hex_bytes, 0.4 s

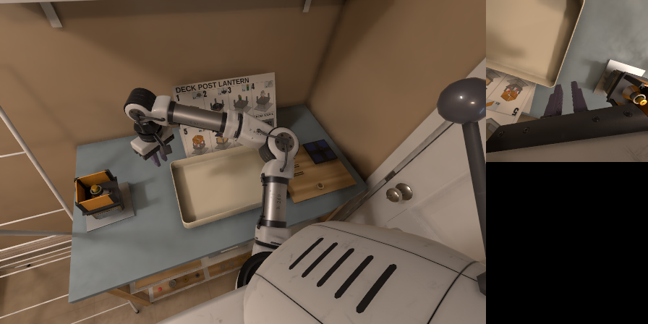R -215 609 445, 0 100 1, -58 1 -81, 18. Base. Camera 789, 7 80 60, 100 -9 0

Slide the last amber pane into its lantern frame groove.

A8D40D87F8018005ACD6A800800800
